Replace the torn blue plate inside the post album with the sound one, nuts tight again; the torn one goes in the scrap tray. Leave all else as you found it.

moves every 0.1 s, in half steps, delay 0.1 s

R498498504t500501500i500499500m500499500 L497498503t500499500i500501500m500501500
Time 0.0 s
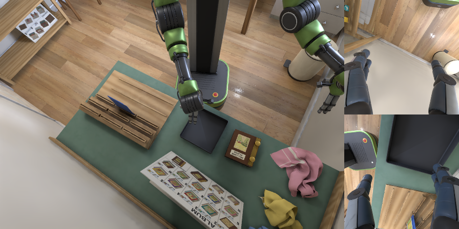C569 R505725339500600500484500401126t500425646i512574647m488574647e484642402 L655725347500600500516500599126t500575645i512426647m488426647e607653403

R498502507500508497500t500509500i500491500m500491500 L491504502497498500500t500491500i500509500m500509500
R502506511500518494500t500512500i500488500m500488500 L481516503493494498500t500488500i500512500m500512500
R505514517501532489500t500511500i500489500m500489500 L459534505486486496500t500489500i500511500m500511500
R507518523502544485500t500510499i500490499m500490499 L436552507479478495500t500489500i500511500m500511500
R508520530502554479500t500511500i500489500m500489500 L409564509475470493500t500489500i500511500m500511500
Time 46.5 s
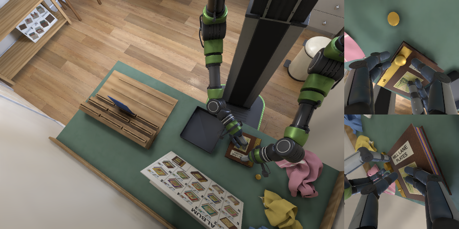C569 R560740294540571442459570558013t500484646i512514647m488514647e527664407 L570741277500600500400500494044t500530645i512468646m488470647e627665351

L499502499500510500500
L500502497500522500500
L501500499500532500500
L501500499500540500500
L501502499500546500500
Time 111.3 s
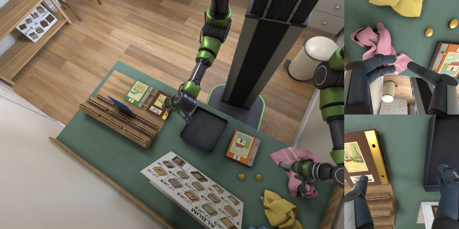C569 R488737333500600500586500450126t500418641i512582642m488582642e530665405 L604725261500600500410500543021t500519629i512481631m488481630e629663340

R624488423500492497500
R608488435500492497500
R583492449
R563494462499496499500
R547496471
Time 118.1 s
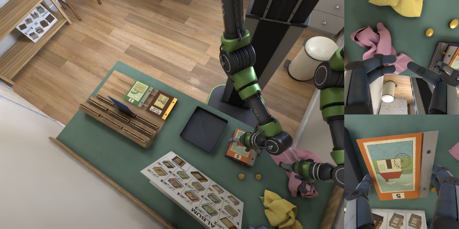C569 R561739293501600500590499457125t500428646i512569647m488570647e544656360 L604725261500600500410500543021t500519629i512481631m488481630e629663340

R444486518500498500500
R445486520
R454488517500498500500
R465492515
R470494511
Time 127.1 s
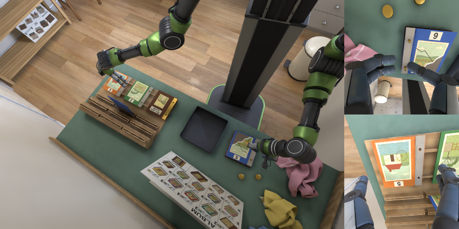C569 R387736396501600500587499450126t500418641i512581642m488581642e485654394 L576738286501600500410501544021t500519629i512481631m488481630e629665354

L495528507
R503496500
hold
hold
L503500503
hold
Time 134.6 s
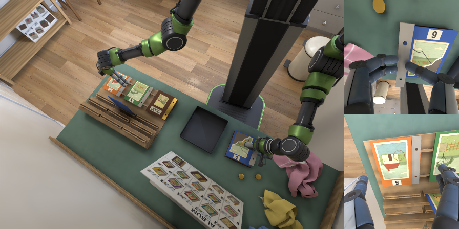C569 R392735393501600500586499450126t500418641i512581642m488581642e490657394 L576738286500600500410500543012t500515629i512486630m488486630e629665354

R607502425 L550454457
R620502418 L562454447i500503499m500503499
R626502416 L568458441
R627500417 L568462444
R629500419 L562472452500500500500
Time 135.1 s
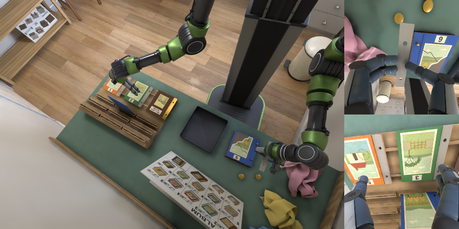C569 R413736377500600500586500450126t500418641i512581642m488581642e511663393 L586730276500600500410500544012t500515629i512486631m488486631e628664350

R630500420 L553480460
R631500422499498499500 L540488472
R631500422 L528492480
R631500422499496499500 L523494484
R630498423 L525492483499502499500
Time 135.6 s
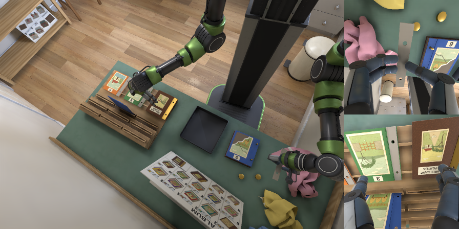C569 R439736360500600500587500450126t500418641i512581642m488581642e527665398 L595726269500600500410500544012t500515629i512486631m488486631e628664345

R630498423499496499500 L532490476
R630496423499496499500 L540490469
R631496422499494499500 L540492469500498500500
R630494420499494499500 L535494473
R630494420499492499500 L523496484
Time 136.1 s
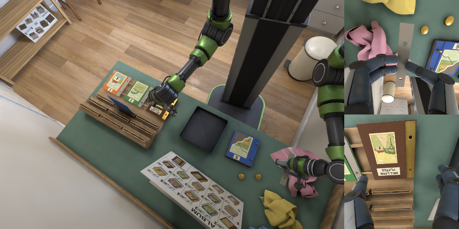C569 R469735341499600500589501454126t500418641i512581642m488581642e532665404 L603725263500600500410500544012t500515629i512486631m488486631e629663341

R630494420500492497500
R631494422500492497500
R631492422500492497500 L501498501
R631492422
R630494423499494496500
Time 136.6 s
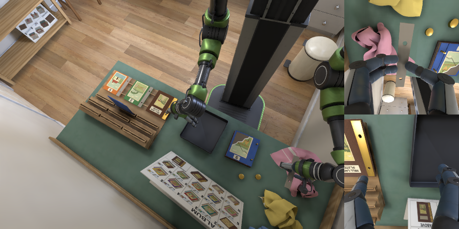C569 R495734325499600501591501458126t500418641i512581642m488581642e528665401 L604724261500600500410500544012t500515629i512486631m488486631e629663340

R621494428499494496500
R609494439500494497500
R585496453
R561496466
R548498476499498499500
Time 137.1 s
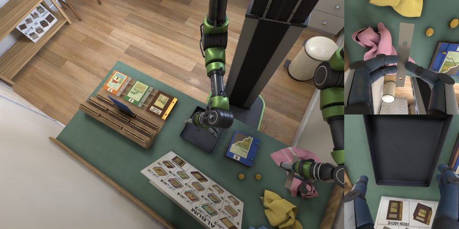C569 R514733313499600501592501461126t500418641i512581642m488581642e528665391 L604724261500600500410500544012t500515629i512486631m488486631e629663340

R549498474
R570498464499498499500
R593496454
R618498445
R630500444501502499500
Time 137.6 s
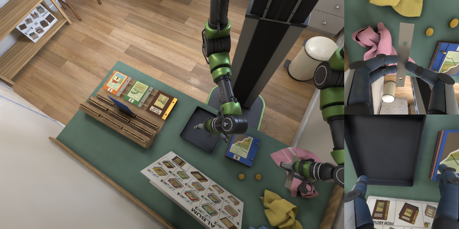C569 R531733304500600500593500462126t500418641i512581642m488581642e531663381 L604724261500600500410500544012t500515629i512486631m488486631e629663340

R640502446500504500500
R640504452500506500500
R629506461499508499500
R611510470500508497500
R576518483500506497500
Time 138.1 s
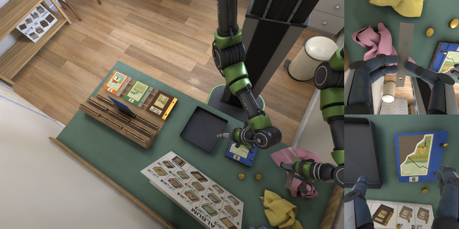C569 R556734294499600500591501459126t500418641i512581642m488581642e542657364 L604725261500600500410500544012t500515629i512486631m488486631e629663340

R541526492
R516522499
hold
hold
hold
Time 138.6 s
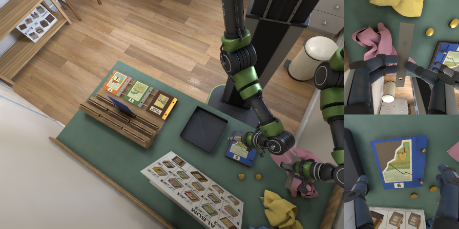C569 R564738292500600500590500457126t500418641i512581642m488581642e545655359 L604724261500600500410500544012t500515629i512486631m488486631e629663340

hold
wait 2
R497500503 L494496503
hold
R497500503
R497500503
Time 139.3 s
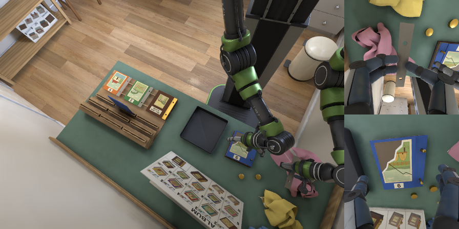C569 R563738292500600500590500457126t500418641i512581642m488581642e545655359 L604724261500600500410500544012t500515629i512486631m488486631e629663340

hold
hold
R497514503t500501500i500499500m500499500
R497530503499500499500
R497540503
R497542503497500497500
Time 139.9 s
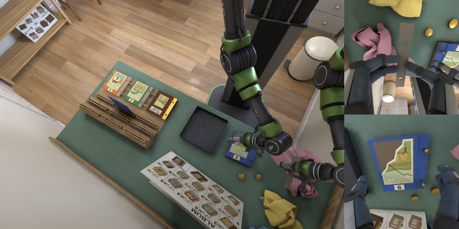C569 R563743292501600500590499457126t500419641i512580642m488580643e546654358 L604724261500600500410500544012t500515629i512486631m488486631e629663340

R497538503
R500530503
R500518503
hold
hold
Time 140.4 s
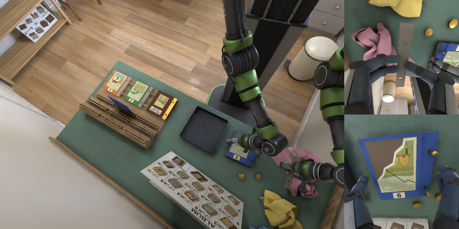C569 R563748292502600499590498457126t500419641i512580642m488580643e547653356 L604724261500600500410500544012t500515629i512486631m488486631e629663340

hold
R500502503t500501501i500499501m500499501
Rt500509504i500491504m500491504
hold
Rt500509503i500491503m500491503
Rt500512501i500489501m500489501
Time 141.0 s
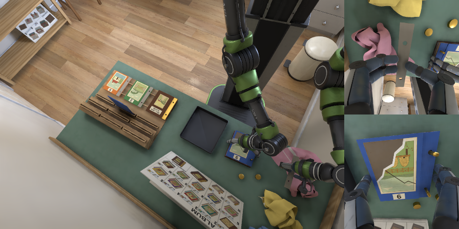C569 R563749292502600499590498457126t500427645i512572646m488572646e547653356 L604724261500600500410500544012t500515629i512486631m488486631e629663340

Rt500508501i500486501m500490501
R499500501t500503502i500497502m500497502
Rt500507504i500495503m500495503
Rt500511504i500494503m500494503
Rt500510503
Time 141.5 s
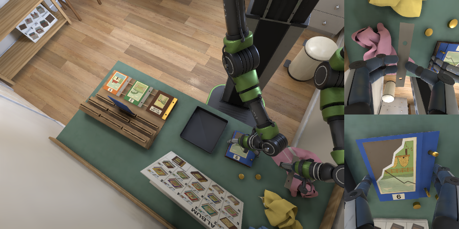C569 R563748292501600499590498457125t500429645i512571646m488571646e547653355 L604724261500600500410500544012t500515629i512486631m488486631e629663340

Rt500510503m500493502
Ri500492502m500492502
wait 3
R500496503
R500492503
R500486503
R499482501
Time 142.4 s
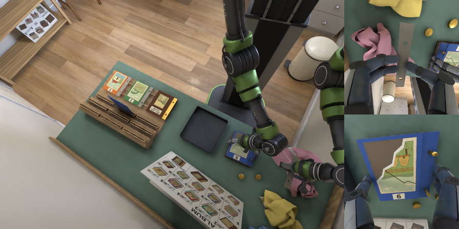C569 R563747292502600499590498457125t500429645i512570646m488570646e547653356 L604724261500600500410500544012t500515629i512486631m488486631e629663340

R497478503
R499476501
R500476503
R500476503
R500476503
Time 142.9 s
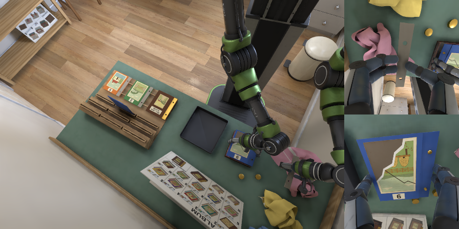C569 R563743292502600499590498457125t500429645i512570646m488570646e546654358 L604724261500600500410500544012t500515629i512486631m488486631e629663340

R498476504
hold
R500490503501502501500
hold
hold
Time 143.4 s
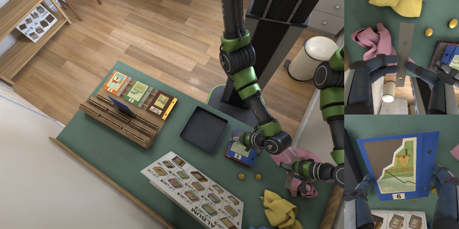C569 R563740292501600499590499457125t500429645i512570646m488570646e545655359 L604724261500600500410500544012t500515629i512486631m488486631e629663340

R499498501500500500500
hold
R493496504499496499500
R485492508500490500500
R473488511500480500500
R459482518500470500500
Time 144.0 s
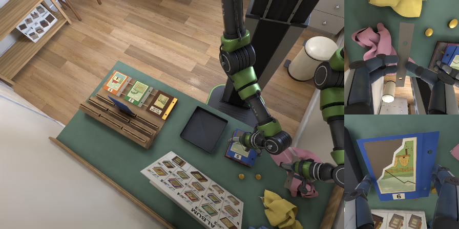C569 R562740293501600499591499459125t500429645i512570646m488570646e544656361 L604724261500600500410500544012t500515629i512486631m488486631e629663340

R448478523500460500500
R439476525500454500500
R435476529499450501500
R432478532499448501500
R433482533499448501500
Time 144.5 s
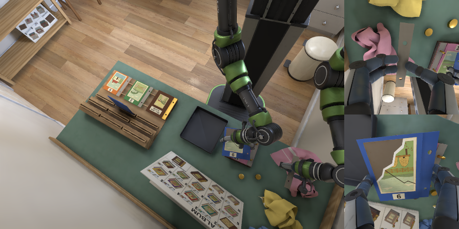C569 R551735297502600500599498488125t500429645i512570646m488570646e536662376 L604724261500600500410500544012t500515629i512486631m488486631e629663340

R436484534500448500500
R437488535500448500500
R437492535499446501500
R440496535499448501500
R442498534499448501500
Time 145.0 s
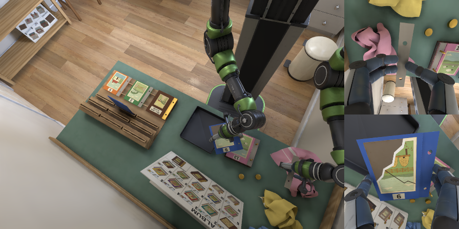C569 R538733304502600501596498526125t500429645i512570646m488570646e529665392 L604724261500600500410500544012t500515629i512486631m488486631e629663340

R447500531499452501500
R453502526499460501500
R465502521499470501500
R477502513499480501500
R481502512500482500500
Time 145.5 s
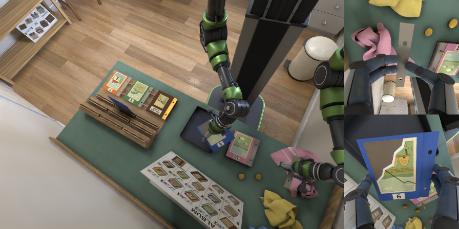C569 R528733309501600501585499553125t500429645i512570646m488570646e527665403 L604724261500600500410500544012t500515629i512486631m488486631e629663340

R478504514500480500500
R469508520500472500500
R462512526499462501500
R456520535499456501500
R455526540499452501500
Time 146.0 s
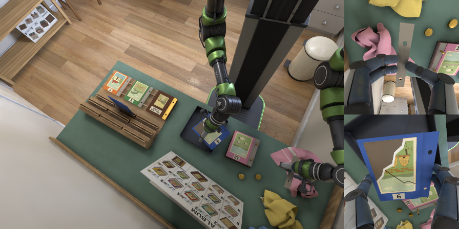C569 R522735313501600501572498569125t500429645i512570646m488570646e527664410 L604724261500600500410500544012t500515629i512486631m488486631e629663340

R463532539499458501500
R473536533500468500500
R485536522500478500500
R492536512
R497534506
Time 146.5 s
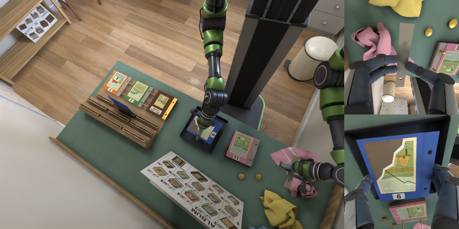C569 R516742319500600502553498585125t500429645i512570646m488570646e528663416 L604724261500600500410500544012t500515629i512486631m488486631e629663339

R500534503
R499532501
R500532503
R500526503
hold
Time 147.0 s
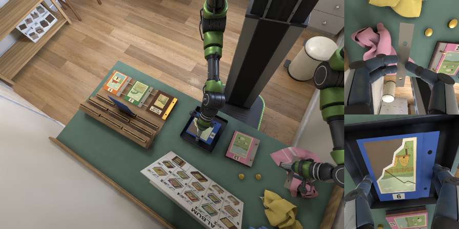C569 R516749319500600502552499585125t500429645i512570646m488570646e528663415 L604724261500600500410500544012t500515629i512486631m488486631e629663340

hold
hold
hold
Rt500505501i500496501m500496501
Rt500501500i500500501m500500501
Rt500498500i500501500m500501500
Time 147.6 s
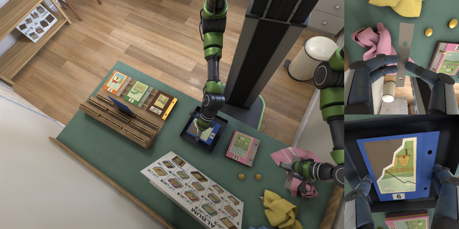C569 R516750320500600501552499585126t500428645i512571646m488571646e528663415 L604724261500600500410500544012t500515629i512486631m488486631e629663339

Rt500497500i500502500m500502500
Rt500496500i500503500m500503500
Rt500493497i500507497m500507497
Rt500493497i500506498m500505498
Rt500493497i500504498
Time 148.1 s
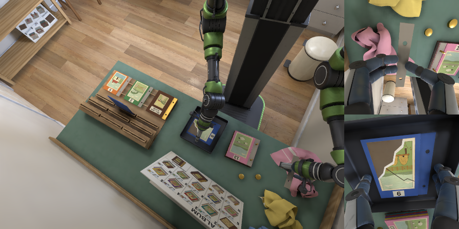C569 R516751320500600501552499585126t500421643i512578644m488577644e528663414 L604724261500600500410500544012t500515629i512486631m488486631e629663339

R500500500t500498499
Rt500501500
Rt500502501
hold
R500492503i500499501
R500478503
R500464503i500499500
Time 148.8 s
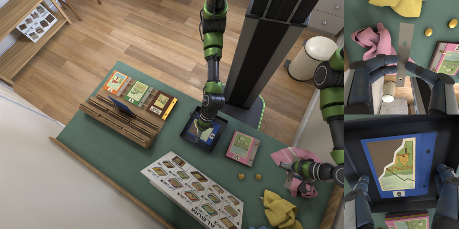C569 R516750319500600502552499585126t500420643i512579644m488578644e528663415 L604724261500600500410500544012t500515629i512486631m488486631e629663340

R501454501
R491450505500504500500
R475446509500512503500
R450448516497524506500
R418456526497538508500
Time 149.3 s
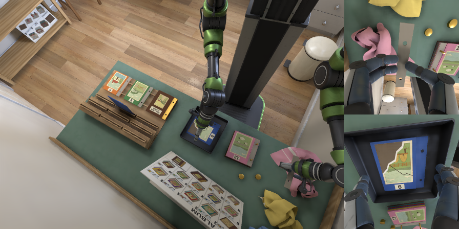C569 R513739320499600501557500582126t500420643i512578644m488578644e529663418 L604724261500600500410500544012t500515629i512486631m488486631e629663340

R395464536497550511500
R382468542495558512500
R377470546494562514500
R376474550492562512500
R375476553489562512500
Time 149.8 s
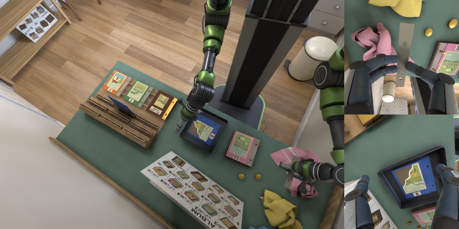C569 R492733328493600499581506558126t500420643i512578644m488578644e535662420 L604724261500600500410500544012t500515629i512486631m488486631e629663339

R374478557488560514500
R374480560486560515500
R375482562484558515500
R382484558481552515500
R398486551480542513500
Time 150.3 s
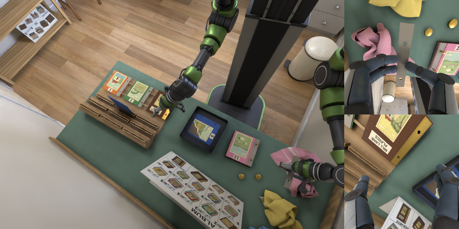C569 R466729339484598494597517518126t500420643i512578644m488578644e541662416 L604724261500600500410500544012t500515629i512486631m488486631e629663339

R423488540482530513500
R448492528487520509500
R459494521488514508500
R459494521488514508500
R445490531482518510500
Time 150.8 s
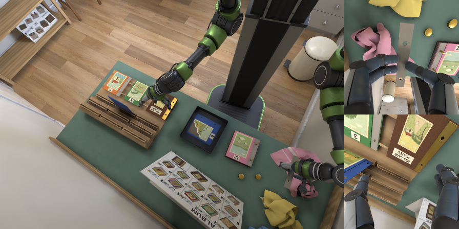C569 R452727346475596487597525497126t500420643i512578644m488578644e543662413 L604724261500600500410500544012t500515629i512486631m488486631e629663339

R424486544474524513500
R408482562464528517500
R397478574456530520500
R401476584456530523500
R412474588456528523500
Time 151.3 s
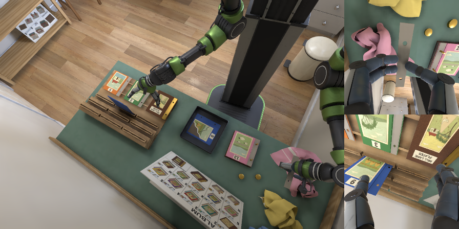C569 R435724356462588472592531474126t500420643i512578644m488578644e547663407 L604724261500600500410500544012t500515629i512486631m488486631e629663339

R429474580462524521500
R449478565472518517500
R466484546482512513500
hold
R494496514
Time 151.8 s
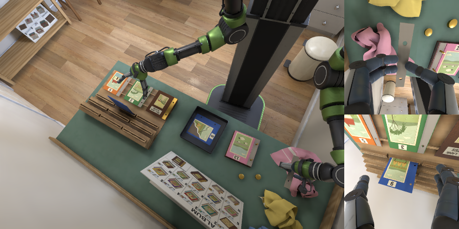C569 R422719370447575460582534454126t500420643i512578644m488578644e548663402 L604724261500600500410500544012t500515629i512486631m488486631e629663339

hold
hold
hold
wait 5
R501500501499500499500
R494502500493500501500
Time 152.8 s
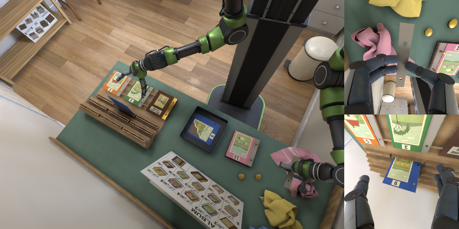C569 R422719370446574460582535454126t500420643i512578644m488578644e548663402 L604724261500600500410500544012t500515629i512486631m488486631e629663339

R483508499486500505500
R471514494474500510500
R461520492463498512500
R458522489451496514500
R462520491443492514500
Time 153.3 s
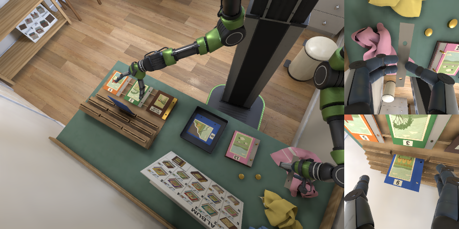C569 R416722369442561446580530448126t500420643i512578644m488578644e542664400 L604724261500600500410500544012t500515629i512486631m488486631e629663339

R471516494436488512500
R486512496434484508500
R500506500433482504500
R508500503438482500500
R514496506446484497500
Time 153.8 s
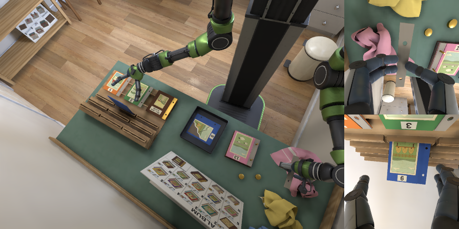C569 R412724367445530422584513447126t500420643i512578644m488578644e530665398 L604724261500600500410500544012t500515629i512486631m488486631e629663339

R514494506458488498500
R512494505473492500500
R508496503486496499500
hold
hold
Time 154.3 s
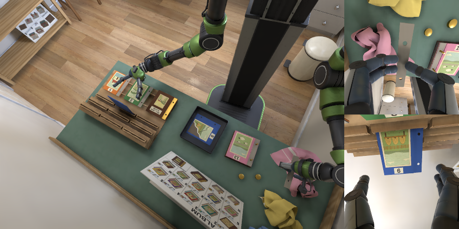C569 R414723367451510413587500451126t500420643i512578644m488578644e525665398 L604724261500600500410500544012t500515629i512486631m488486631e629663339

hold
R500498500i500501500m500501500
R493502490t500499499i500502499m500502499
R488506478
R483510467500498500500
R481512461 L501500501
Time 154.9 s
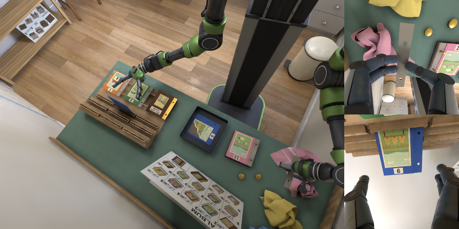C569 R413724364451510413587500451126t500419642i512580643m488580643e523665398 L604724261500600500410500544012t500515629i512486631m488486631e629663339

R477512456t500499500
R477514456
R478512458
R481510461
R483506467
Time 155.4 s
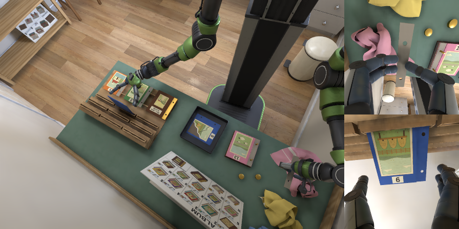C569 R408726356452510413588500452126t500418642i512580643m488580643e515664398 L604724261500600500410500544012t500515629i512486631m488486631e629663339

R487506471
R489502475
R490502480
R494500487
hold
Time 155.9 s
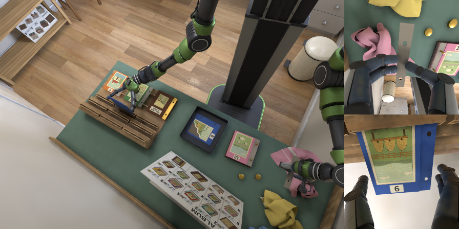C569 R405728350452510413588500452126t500418642i512580643m488580643e511663396 L604724261500600500410500544012t500515629i512486631m488486631e629663340

hold
hold
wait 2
R500498500t500507504i500497502m500495503
R499500499t500515504i500490504m500487504
R499500499500502500500t500515503i500490504m500487503
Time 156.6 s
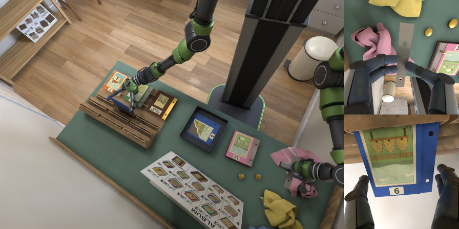C569 R405728350452511413588500452126t500424645i512577644m488576645e510663396 L604724261500600500410500544012t500515629i512486631m488486631e629663340

Rt500511500i500490502m500489501
Rt500501500i500497501m500497501
R501498501t500504503i500495502m500495503
Rt500508504i500493503m500492504
Rt500510504
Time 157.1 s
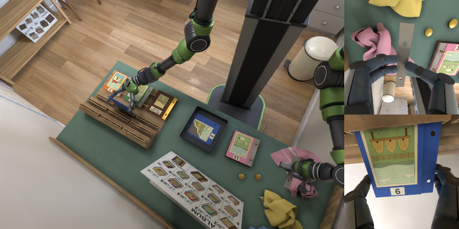C569 R404728349451511413587500451126t500428645i512572646m488572646e510663396 L604724261500600500410500544012t500515629i512486631m488486631e629663340

hold
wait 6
R501492501
R501486501
R501480501
R501478501
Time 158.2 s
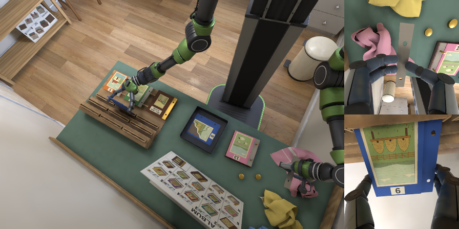C569 R404726349451511413587500451126t500429646i512572646m488573646e512664396 L604724261500600500410500544012t500515629i512486631m488486631e629663340

R501476501
R503476500
R501474501
R501472501
R501470501
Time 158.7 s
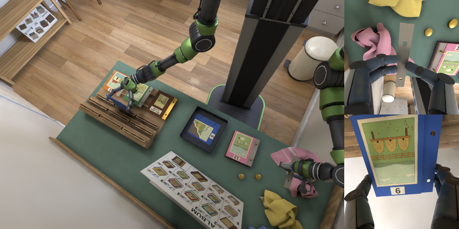C569 R404722349451511413587500451126t500429646i512572646m488573646e516664397 L604724261500600500410500544012t500515629i512486631m488486631e629663340

R501470501
R501476501
hold
hold
hold
